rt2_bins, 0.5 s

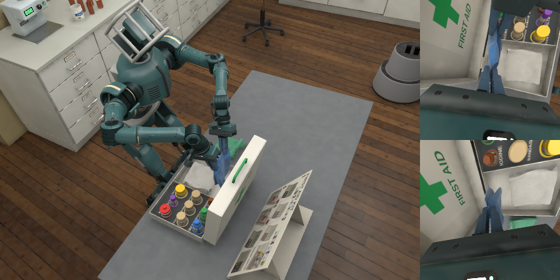R 572 -277 194, 29 14 -95, -96 -3 -29, 6. L 566 -187 195, 26 -47 -84, -95 -1 -30, 5. Base. Camera 1072 -1016 1343, -38 55 -74, 87 49 -8

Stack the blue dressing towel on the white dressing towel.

0 128 128 100 127 117 126 238 128 128 100 128 119 128 255 128 128 128
